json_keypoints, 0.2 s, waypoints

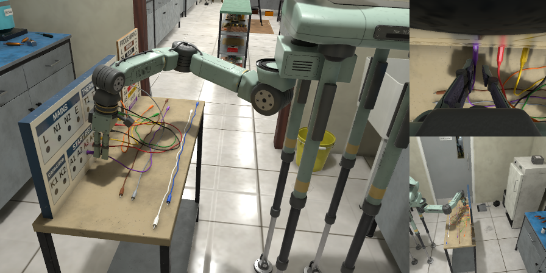R 750 173 849, 18 1 -98, 3 -100 0, 19. Base. Camera 365 1019 1410, 6 -87 -49, -99 -10 4
{"arm": {"points": [728.9, 172.0, 967.0, 749.7, 192.1, 849.0, 750.7, 153.3, 848.9]}, "base": [0.0, 0.0, 0.000]}

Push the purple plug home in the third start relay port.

{"arm": {"points": [736.6, 170.6, 966.3, 762.1, 190.1, 849.1, 762.1, 151.8, 849.0]}, "base": [0.3, 0.0, 0.000]}
